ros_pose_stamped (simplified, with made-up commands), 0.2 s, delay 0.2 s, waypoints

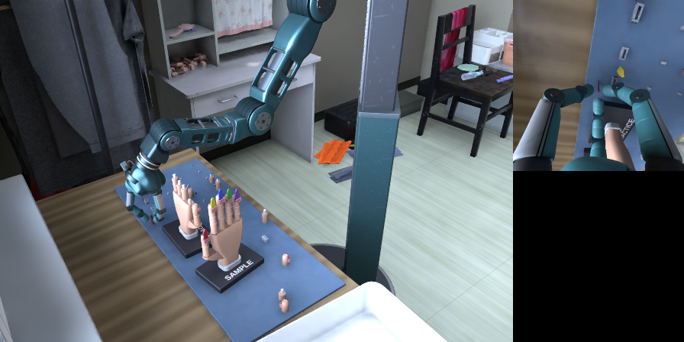R 455 380 43, 0 0 -100, -88 -48 0, 17, tips 0 -17 152, 14 8 152, -14 8 152. Base. Camera -41 1267 783, 19 -82 -53, -98 -20 -4
pose: {position: {x: 0.4550, y: 0.3798, z: 0.0433}, orientation: {x: 0.859, y: -0.512, z: 0.001, w: 0.001}}
gripper: {position: 0.0167}
thumb: {thumb_x: 0.0000, thumb_y: -0.0173, thumb_z: 0.1516}
index: {index_x: 0.0141, index_y: 0.0082, index_z: 0.1516}
middle: {middle_x: -0.0142, middle_y: 0.0082, middle_z: 0.1515}
base: {forward: 0.0000, left: 0.0000, turn_left: 0.000}

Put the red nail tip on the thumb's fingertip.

pose: {position: {x: 0.4552, y: 0.3794, z: 0.0404}, orientation: {x: 0.859, y: -0.512, z: 0.001, w: 0.000}}
gripper: {position: 0.0090}
thumb: {thumb_x: 0.0000, thumb_y: -0.0142, thumb_z: 0.1507}
index: {index_x: 0.0101, index_y: 0.0055, index_z: 0.1506}
middle: {middle_x: -0.0104, middle_y: 0.0058, middle_z: 0.1505}
base: {forward: -0.0001, left: 0.0000, turn_left: 0.000}
